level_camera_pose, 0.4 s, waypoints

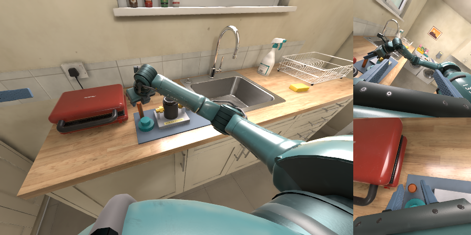R -180 350 494, -38 81 45, 77 1 64, 41. L -307 126 192, 88 7 47, 46 -37 -81, 110. Camera 462, 0 67 74, 100 0 0
R455588374462581545577501564041 L423532298588507547546463419110

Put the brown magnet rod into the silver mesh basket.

R455588374462581545577501563013
